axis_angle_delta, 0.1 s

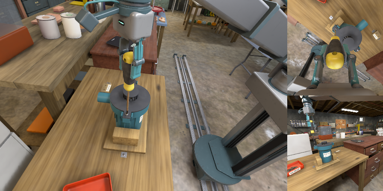R 805 259 412, 0 0 -100, 70 -71 0, 34. Base. Camera 777 561 607, -4 -73 -69, -99 -5 11

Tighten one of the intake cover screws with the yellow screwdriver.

position: 0.0 -0.1 0.0; rotation: 0.00 0.00 1.00 35.5; gripper: 0.0
base: 0.0 0.0 0.0
